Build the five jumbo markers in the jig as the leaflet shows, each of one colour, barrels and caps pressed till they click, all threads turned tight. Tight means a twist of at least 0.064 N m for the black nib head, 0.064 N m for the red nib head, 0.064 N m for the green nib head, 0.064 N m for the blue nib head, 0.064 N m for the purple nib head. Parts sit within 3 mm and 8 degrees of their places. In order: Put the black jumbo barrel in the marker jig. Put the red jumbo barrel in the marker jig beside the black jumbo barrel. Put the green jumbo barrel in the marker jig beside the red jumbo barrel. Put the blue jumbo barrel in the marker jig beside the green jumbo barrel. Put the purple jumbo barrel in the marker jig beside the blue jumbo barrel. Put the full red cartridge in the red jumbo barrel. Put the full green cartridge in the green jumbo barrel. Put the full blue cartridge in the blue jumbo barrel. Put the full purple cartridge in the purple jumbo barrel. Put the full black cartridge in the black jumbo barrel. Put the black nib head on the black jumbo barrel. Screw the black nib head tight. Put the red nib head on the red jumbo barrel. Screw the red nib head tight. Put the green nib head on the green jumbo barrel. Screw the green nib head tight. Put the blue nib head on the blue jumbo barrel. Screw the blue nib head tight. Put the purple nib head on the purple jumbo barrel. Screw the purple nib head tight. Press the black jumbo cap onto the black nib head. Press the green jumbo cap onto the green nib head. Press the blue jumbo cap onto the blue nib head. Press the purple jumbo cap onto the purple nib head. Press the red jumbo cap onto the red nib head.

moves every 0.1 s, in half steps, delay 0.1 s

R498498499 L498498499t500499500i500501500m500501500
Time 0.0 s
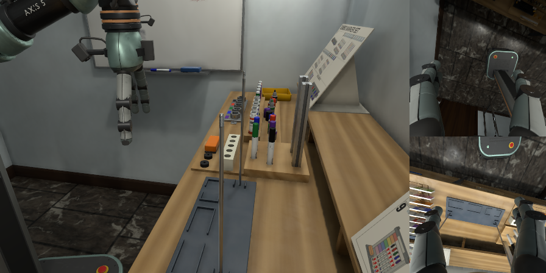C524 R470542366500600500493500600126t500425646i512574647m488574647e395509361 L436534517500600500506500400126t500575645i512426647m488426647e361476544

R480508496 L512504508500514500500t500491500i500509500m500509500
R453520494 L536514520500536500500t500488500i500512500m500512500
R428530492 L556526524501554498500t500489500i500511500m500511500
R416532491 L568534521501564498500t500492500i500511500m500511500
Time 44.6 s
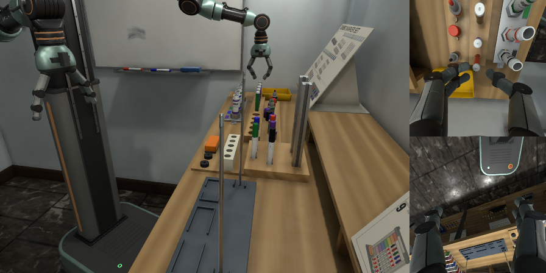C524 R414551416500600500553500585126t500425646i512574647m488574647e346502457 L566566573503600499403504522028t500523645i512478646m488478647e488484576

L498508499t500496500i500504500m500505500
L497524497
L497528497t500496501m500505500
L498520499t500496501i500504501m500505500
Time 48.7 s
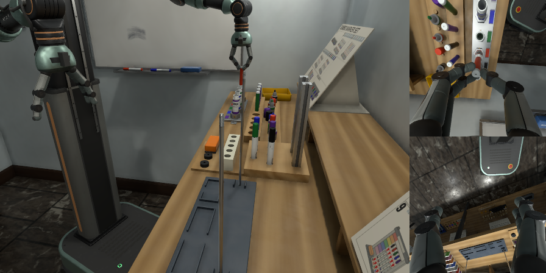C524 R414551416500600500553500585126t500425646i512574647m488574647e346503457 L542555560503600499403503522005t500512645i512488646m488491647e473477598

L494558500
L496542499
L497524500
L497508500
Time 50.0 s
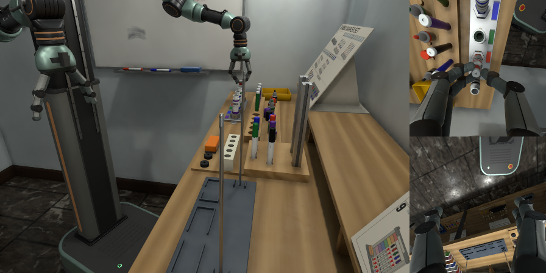C524 R414551416500600500553500585126t500425646i512574647m488574647e346503457 L542568560503600499402504521009t500514645i512486647m488489647e470486591

L509472442t500508500m500488500
L515490414m500491500
L521500395500502500500m500497500
L523504396
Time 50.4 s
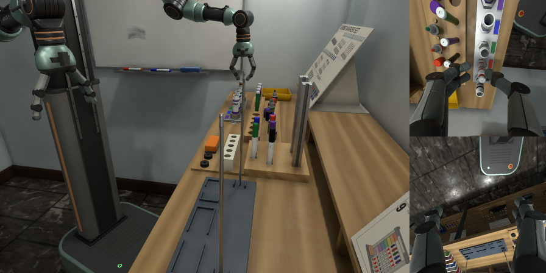C524 R413551417500600500553500585126t500425646i512574647m488574647e346503457 L544563549503600499402504521027t500522646i512479647m488478647e472491584

L526508407
L529510425501502498500
L531512448
L530512468500502500500
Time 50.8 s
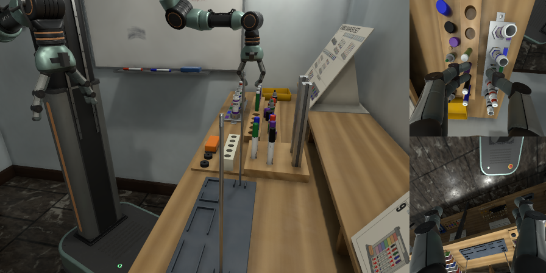C524 R414551416500600500553500585126t500425646i512574647m488574647e346503457 L550565530503600499402503522028t500523646i512478647m488478647e476499563

L519508487
hold
hold
hold
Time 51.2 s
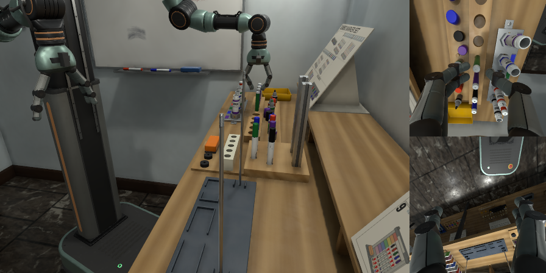C524 R414551416500600500553500585126t500425646i512574647m488574647e346502457 L555567525503600499403503523028t500523646i512478647m488478647e480499555

hold
hold
L499498502
hold
L499498502
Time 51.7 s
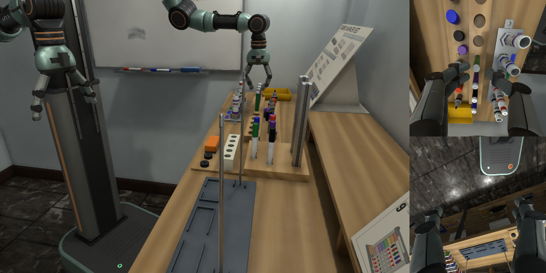C524 R414551416500600500553500585126t500425646i512574647m488574647e346502457 L555567526503600499403503523028t500523646i512478647m488478647e480499556

hold
hold
L497512500t500496500i500504500m500505500
L499528502t500495500i500505500m500506500
L499526502t500495500i500505500
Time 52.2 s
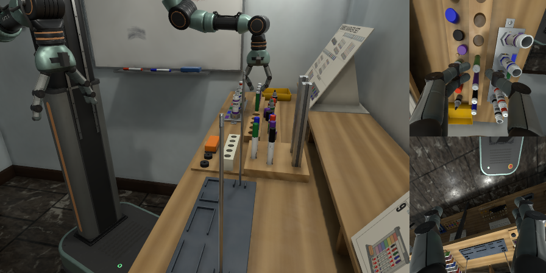C524 R413551416500600500553500585126t500425646i512574647m488574647e346502457 L555569526503600499403503523025t500521646i512480647m488480647e480499555

L500514500t500495500i500505500m500506500
L498504499t500495500i500505500m500506500
Lt500495500i500505500m500506500
Lt500495500i500505500m500506500
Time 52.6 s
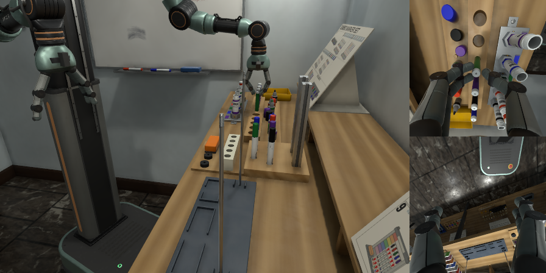C524 R414551416500600500553500585126t500425646i512574647m488574647e346502457 L555572526503600499403503523012t500515646i512486647m488487647e480499554

L497498500t500495500i500505500m500506500
Lt500499500i500501500m500502500
Lt500496498i500503498m500503498
Lt500493496i500505497m500505497
Lt500490496i500507497m500507497
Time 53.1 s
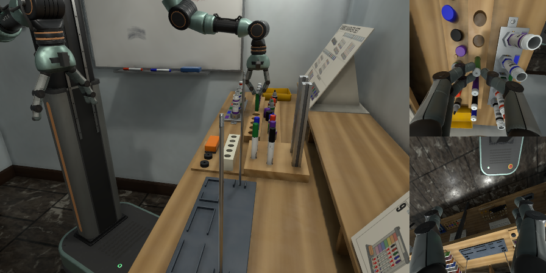C524 R413551416500600500553500585126t500425646i512574647m488574647e346502457 L555572526503600499403503523008t500513646i512488647m488489648e480499554

L497492500t500491496m500507497
L497468500
L497442503
L487424518
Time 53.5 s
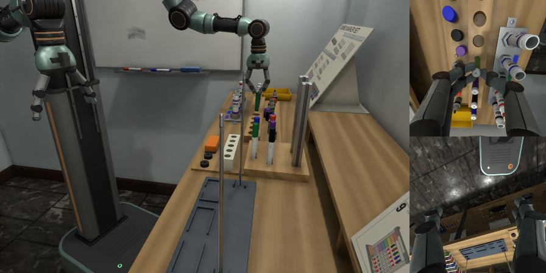C524 R414551416500600500553500585126t500425646i512574647m488574647e346502457 L555570526503600499403503523005t500512645i512489646m488490647e480499555

L477418536
L468420557
L459432567
L453444568
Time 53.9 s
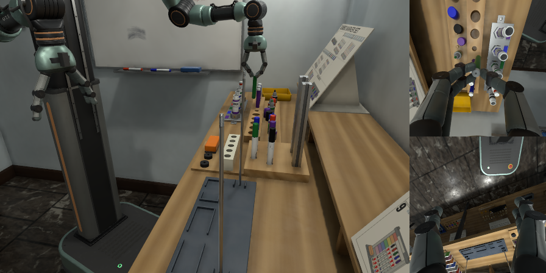C524 R414551416500600500553500585126t500425646i512574647m488574647e346502457 L551553533504600499403504523005t500512645i512489646m488490647e478495569

L451460558
L451482540
L458496522
L474500509
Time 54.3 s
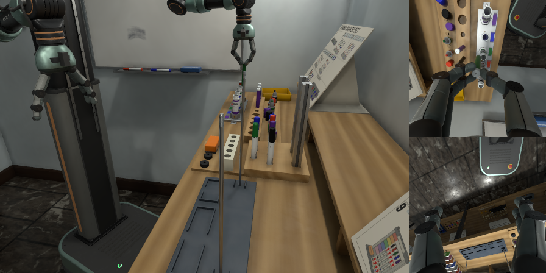C524 R414551417500600500553500585126t500425646i512574647m488574647e346503457 L541545545504600499403504523005t500512645i512489646m488490647e474483591

hold
hold
hold
hold
